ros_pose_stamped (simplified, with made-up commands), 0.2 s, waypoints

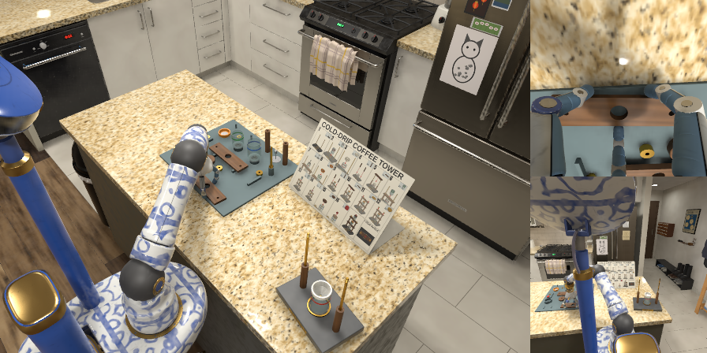R 483 366 26, -1 1 -100, 55 83 0, 81, tips 0 -48 147, 42 25 147, -42 24 147. Base. Camera -106 -671 1163, 48 55 -68, 75 -66 0
pose: {position: {x: 0.4829, y: 0.3661, z: 0.0256}, orientation: {x: -0.289, y: -0.957, z: -0.002, w: 0.005}}
gripper: {position: 0.0808}
thumb: {thumb_x: 0.0000, thumb_y: -0.0480, thumb_z: 0.1469}
index: {index_x: 0.0425, index_y: 0.0247, index_z: 0.1468}
middle: {middle_x: -0.0417, middle_y: 0.0240, middle_z: 0.1466}
base: {forward: 0.0000, left: 0.0000, turn_left: 0.000}

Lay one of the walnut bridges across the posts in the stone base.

pose: {position: {x: 0.4829, y: 0.3661, z: 0.0257}, orientation: {x: -0.289, y: -0.957, z: -0.002, w: 0.005}}
gripper: {position: 0.0723}
thumb: {thumb_x: 0.0000, thumb_y: -0.0430, thumb_z: 0.1469}
index: {index_x: 0.0385, index_y: 0.0217, index_z: 0.1468}
middle: {middle_x: -0.0377, middle_y: 0.0215, middle_z: 0.1467}
